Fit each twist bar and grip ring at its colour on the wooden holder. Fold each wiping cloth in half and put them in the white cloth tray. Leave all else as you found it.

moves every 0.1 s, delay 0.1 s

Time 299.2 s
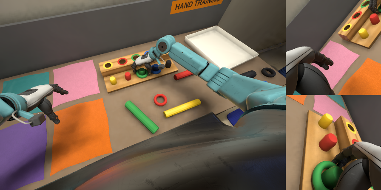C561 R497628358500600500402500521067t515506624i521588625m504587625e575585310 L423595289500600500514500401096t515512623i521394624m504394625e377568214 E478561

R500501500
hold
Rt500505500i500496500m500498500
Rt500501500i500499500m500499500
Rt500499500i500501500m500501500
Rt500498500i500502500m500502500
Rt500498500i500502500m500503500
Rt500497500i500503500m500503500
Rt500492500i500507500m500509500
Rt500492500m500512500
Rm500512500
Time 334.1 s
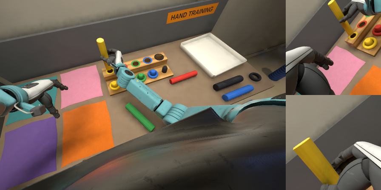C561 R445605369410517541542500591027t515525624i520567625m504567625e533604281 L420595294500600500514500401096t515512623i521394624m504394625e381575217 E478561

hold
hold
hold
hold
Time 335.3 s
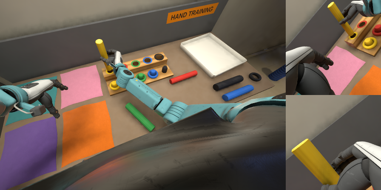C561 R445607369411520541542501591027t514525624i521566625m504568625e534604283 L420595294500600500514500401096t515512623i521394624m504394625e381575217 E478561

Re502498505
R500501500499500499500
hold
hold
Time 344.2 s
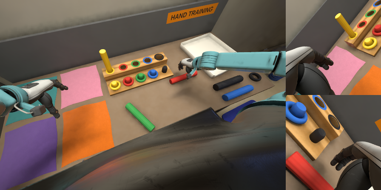C561 R563636365516599506460501592066t515506624i521587625m504587625e615553300 L420595294500600500514500401096t515512623i521394624m504394625e381575217 E478561

R503521501
R501514500
R500509500
hold
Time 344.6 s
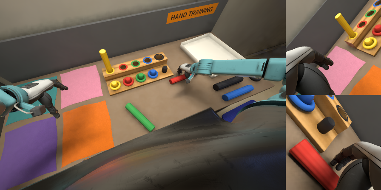C561 R565646366516598506460501592066t515506624i521587625m504587625e613558301 L420595294500600500514500401096t515512623i521394624m504394625e381575217 E478561

R500501500
hold
hold
R499501501501500500500t500504500i500497500m500497500
R498502503t500510500i500492500m500492500
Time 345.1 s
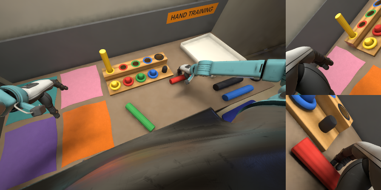C561 R565647366516598506460501592066t515506624i521587625m504587625e613559301 L420595294500600500514500401096t515512623i521394624m504394625e381575217 E478561

Rt500513500i500488500m500488500
Rt500512500i500488500m500488500
Rt500510500i500488500m500488500
Rt500509500i500488500m500488500
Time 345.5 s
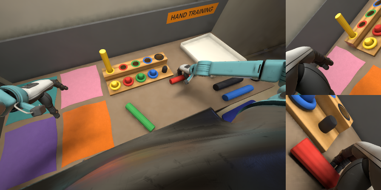C561 R564648366516598507460500592043t515518624i521576626m504576625e612559301 L420595294500600500514500401096t515512623i521394624m504394625e381575217 E478561

Rt500509500i500489500m500492500
Rt500503499i500497499m500499499
Rt501515496i499491497m500496498
Rt503526491i499484494m500492496
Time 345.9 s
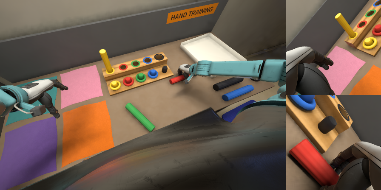C561 R564647367516598507460500592032t515522625i522569626m504569626e612559301 L420595294500600500514500401096t515512623i521394624m504394625e381575217 E478561

Rt503529490i499480493m501490496
Rt503529490i499478493m501487496
hold
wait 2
R500489499
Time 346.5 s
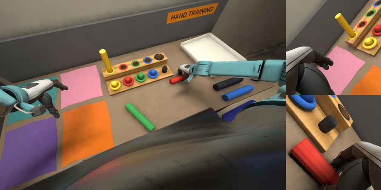C561 R564648367516598507460500592029t515524624i521569625m504569625e612559301 L420595294500600500514500401096t515512623i521394624m504394625e381575217 E478561

R500477499
R498464501500500501500
R494459500500501504500
R488464499501504508500
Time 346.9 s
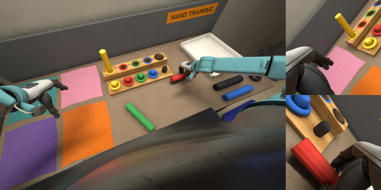C561 R564639366516599507460500592029t515524624i521568625m504569626e615555300 L420595294500600500514500401096t515512623i521394624m504394625e381575217 E478561

R481474498501506512500
R477481498501506514500
R476483498501506514500
R476483498501507514500
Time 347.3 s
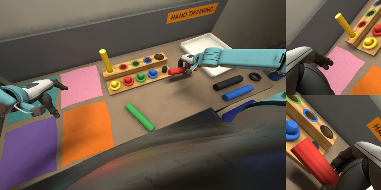C561 R556627365500600507467493594029t515524624i521568625m504569626e617550299 L420595294500600500514500401096t515512623i521394624m504394625e381575217 E478561

R476483497502507515500
R476483497502507515500e500498501
R477484498501507514500
R477484498501506514500
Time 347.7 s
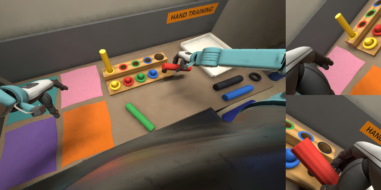C561 R545620364480597510479486597029t515524624i521568625m504569625e617549299 L420595294500600500514500401096t515512623i521394624m504394625e381575217 E478561

R477485497501506514500 L500500500
R476485498502507514500
R476487498501507514500
R475488499501506515500
